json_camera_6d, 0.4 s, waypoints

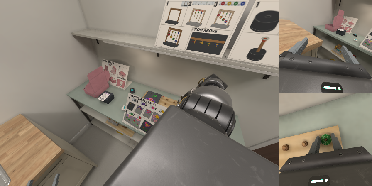R 460 115 1002, 24 28 93, 88 33 -33, 36. L -497 452 484, -22 -64 74, 97 -12 19, 110. Base. Head -48 45. Camera 824, 0 -71 -71
{"right": {"position": [0.460, 0.115, 1.002], "rotation": [0.401, -0.900, 0.170, 0.883, 0.332, -0.331], "gripper": 0.036}, "left": {"position": [-0.497, 0.452, 0.484], "rotation": [0.032, -0.760, -0.649, 0.975, -0.120, 0.188], "gripper": 0.110}, "base": [0.000, 0.000, 0.000], "head": [-0.837, 0.785]}

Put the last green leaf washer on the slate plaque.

{"right": {"position": [0.459, 0.097, 0.985], "rotation": [0.401, -0.900, 0.169, 0.883, 0.331, -0.332], "gripper": 0.030}, "left": {"position": [-0.497, 0.452, 0.484], "rotation": [0.032, -0.760, -0.649, 0.975, -0.120, 0.188], "gripper": 0.110}, "base": [0.000, 0.000, 0.000], "head": [-0.837, 0.785]}
